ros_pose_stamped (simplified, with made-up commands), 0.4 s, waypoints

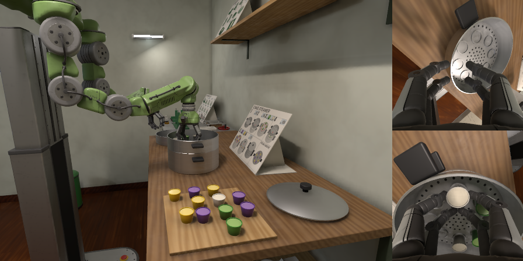R 515 -66 971, 0 0 -100, -91 42 -1, 35, tips 19 -25 146, 18 26 147, -18 8 147, -18 -8 147. L 390 529 943, 35 -22 -91, 77 -48 42, 29, tips 18 23 146, 18 -23 146, -18 -23 146, -18 23 147. Base. Camera 364 -1035 1242, 18 96 -21, 98 -19 -2
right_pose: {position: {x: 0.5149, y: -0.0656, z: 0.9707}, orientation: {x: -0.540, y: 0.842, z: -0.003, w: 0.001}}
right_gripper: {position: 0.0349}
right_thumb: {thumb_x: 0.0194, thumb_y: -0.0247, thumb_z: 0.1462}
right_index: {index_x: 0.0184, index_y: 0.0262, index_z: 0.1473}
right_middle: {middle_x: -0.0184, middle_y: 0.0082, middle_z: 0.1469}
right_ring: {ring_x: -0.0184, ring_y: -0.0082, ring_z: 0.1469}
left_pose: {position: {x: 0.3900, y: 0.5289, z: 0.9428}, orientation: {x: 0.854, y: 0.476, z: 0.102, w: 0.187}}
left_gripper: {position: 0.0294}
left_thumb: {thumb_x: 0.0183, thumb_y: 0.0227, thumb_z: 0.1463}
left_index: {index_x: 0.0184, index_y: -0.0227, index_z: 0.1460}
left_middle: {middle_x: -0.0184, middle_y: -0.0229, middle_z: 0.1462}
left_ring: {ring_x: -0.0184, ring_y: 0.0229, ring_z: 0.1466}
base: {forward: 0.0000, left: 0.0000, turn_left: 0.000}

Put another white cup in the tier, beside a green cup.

right_pose: {position: {x: 0.5150, y: -0.0661, z: 0.9705}, orientation: {x: -0.540, y: 0.842, z: -0.003, w: 0.001}}
right_gripper: {position: 0.0577}
right_thumb: {thumb_x: 0.0193, thumb_y: -0.0407, thumb_z: 0.1452}
right_index: {index_x: 0.0184, index_y: 0.0362, index_z: 0.1473}
right_middle: {middle_x: -0.0184, middle_y: 0.0080, middle_z: 0.1468}
right_ring: {ring_x: -0.0184, ring_y: -0.0080, ring_z: 0.1468}
left_pose: {position: {x: 0.3905, y: 0.5287, z: 0.9428}, orientation: {x: 0.854, y: 0.476, z: 0.102, w: 0.186}}
left_gripper: {position: 0.0291}
left_thumb: {thumb_x: 0.0183, thumb_y: 0.0226, thumb_z: 0.1463}
left_index: {index_x: 0.0184, index_y: -0.0221, index_z: 0.1460}
left_middle: {middle_x: -0.0184, middle_y: -0.0232, middle_z: 0.1462}
left_ring: {ring_x: -0.0184, ring_y: 0.0231, ring_z: 0.1459}
base: {forward: 0.0001, left: -0.0001, turn_left: 0.000}
